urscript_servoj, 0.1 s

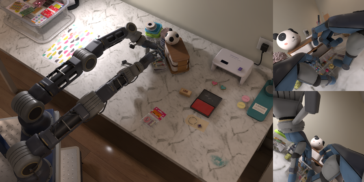R joints -30 77 34 49 10 -36 -28, 847 431 64, 59 53 -61, 62 18 76, 34, tips 14 7 92, 13 71 93, 5 37 62, -9 34 56. L joints 40 81 5 21 51 67 -57, 855 460 18, 13 -45 -89, -97 11 -20, 71, tips 25 -6 106, 19 -90 104, 1 -89 105, -12 -86 102. Torso joints 368. Camera 661 -829 1465, 3 60 -80, 99 -13 -6
servoj([-0.5225, 1.3472, 0.5880, 0.8553, 0.1756, -0.6369, -0.4894]) # right
rq_move(147) # right
set_thumb([0.014, 0.007, 0.092]) # right
set_index([0.013, 0.071, 0.093]) # right
set_middle([0.005, 0.037, 0.062]) # right
set_ring([-0.009, 0.034, 0.056]) # right
servoj([0.6984, 1.4116, 0.0792, 0.3699, 0.8972, 1.1644, -0.9981]) # left
rq_move(32) # left
set_thumb([0.025, -0.006, 0.106]) # left
set_index([0.019, -0.090, 0.104]) # left
set_middle([0.001, -0.089, 0.105]) # left
set_ring([-0.012, -0.086, 0.102]) # left
set_torso([0.368])

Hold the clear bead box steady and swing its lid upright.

servoj([-0.5233, 1.3519, 0.5878, 0.8447, 0.1693, -0.6334, -0.4877]) # right
rq_move(150) # right
set_thumb([0.013, 0.008, 0.092]) # right
servoj([0.6909, 1.3751, 0.0597, 0.4244, 0.8749, 1.1566, -0.9794]) # left
rq_move(26) # left
set_thumb([0.026, -0.003, 0.106]) # left
set_index([0.019, -0.092, 0.103]) # left
set_middle([0.001, -0.091, 0.105]) # left
set_ring([-0.012, -0.088, 0.102]) # left
